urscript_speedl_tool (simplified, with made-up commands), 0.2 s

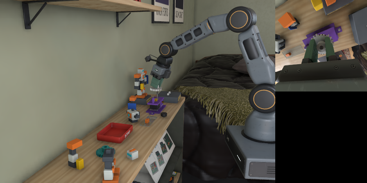R 88 284 1235, -30 93 20, 56 0 83, 22. Camera 414, 0 25 97, 100 2 0

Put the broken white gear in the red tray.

speedl(in_tool([-0.016, -0.168, -0.005, 0.10, 0.00, -0.25]), a=5)
rq_move(255)
